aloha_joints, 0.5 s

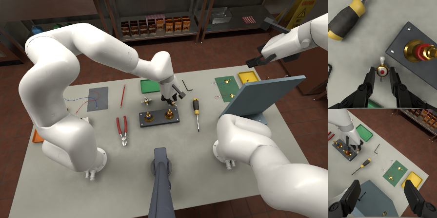R joints -23 -50 -11 141 24 79 -79, 336 -395 367, 40 38 -83, 71 -70 2, 89. L joints 28 25 22 119 13 39 -102, 360 -84 53, -22 -19 -96, -65 76 0, 33. Camera -96 -5 789, 47 -3 -88, -7 -100 0
[0.482, 0.433, 0.384, 2.077, 0.223, 0.681, -1.776, 0.37, -0.394, -0.871, -0.193, 2.465, 0.426, 1.380, -1.384, 1.00]

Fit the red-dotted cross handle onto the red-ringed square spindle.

[0.485, 0.440, 0.384, 2.076, 0.222, 0.675, -1.775, 0.00, -0.394, -0.870, -0.193, 2.464, 0.426, 1.381, -1.384, 1.00]
